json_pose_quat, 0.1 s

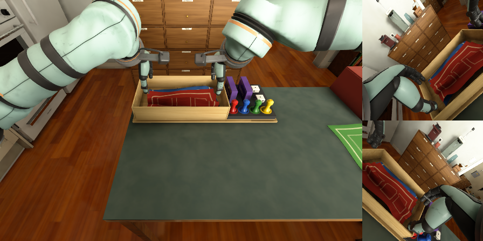R 641 -96 134, 3 0 -100, 100 0 3, 52, tips 13 7 104, 17 72 105, 3 72 105. L 649 94 134, 3 0 -100, -100 0 -3, 52, tips 13 -7 104, 18 -72 106, 4 -72 105. Base. Head 0 28. Camera 267 0 402, 67 0 -75, 0 -100 0
{"right": {"position": [0.641, -0.096, 0.134], "rotation": [0.008, 0.706, 0.709, 0.010], "gripper": 0.052, "thumb": [0.013, 0.007, 0.104], "index": [0.017, 0.072, 0.105], "middle": [0.003, 0.072, 0.105]}, "left": {"position": [0.649, 0.094, 0.134], "rotation": [0.008, -0.707, 0.708, -0.011], "gripper": 0.052, "thumb": [0.013, -0.007, 0.104], "index": [0.018, -0.072, 0.106], "middle": [0.004, -0.072, 0.105]}, "base": [0.000, 0.000, 0.000], "head": [0.002, 0.488]}

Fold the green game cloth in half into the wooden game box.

{"right": {"position": [0.615, -0.096, 0.138], "rotation": [0.006, 0.705, 0.709, 0.007], "gripper": 0.053}, "left": {"position": [0.619, 0.094, 0.137], "rotation": [0.006, -0.707, 0.707, -0.007], "gripper": 0.053, "index": [0.018, -0.072, 0.105]}}
